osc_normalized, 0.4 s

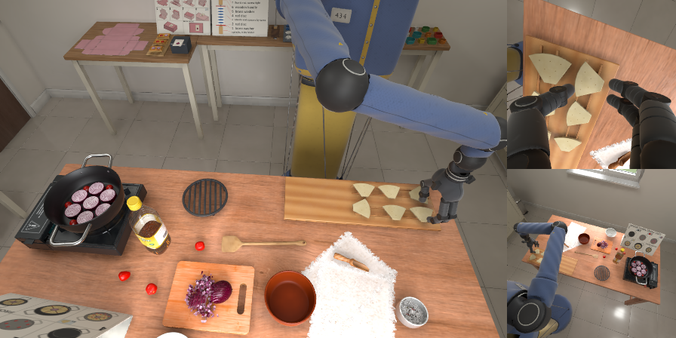R 570 340 73, 1 -1 -100, 95 30 1, 58, tips 0 -41 177, 15 39 178, -15 39 178. Base. Camera 1222 -150 970, -63 -13 -77, -17 98 -3

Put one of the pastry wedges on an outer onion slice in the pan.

[-0.012, -0.027, -0.172, 0.000, 0.003, -0.060, 0.06, 0.000, 0.000, 0.000, 0.000, 0.000, 0.000, 0.000, 0.000, 0.000, 0.000, 0.000, 0.000]
